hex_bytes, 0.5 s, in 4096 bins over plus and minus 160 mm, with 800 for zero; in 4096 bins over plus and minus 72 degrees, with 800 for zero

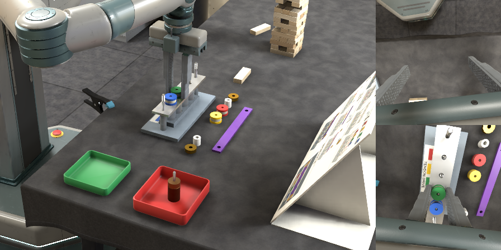R -9 762 1334, 0 100 0, 91 0 -43, 32. L 26 692 1731, 0 100 0, 34 0 94, 128. Camera 843, 1 54 84, 100 -2 0

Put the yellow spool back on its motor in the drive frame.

7FE80C6CD800800800A69800800800800800800000
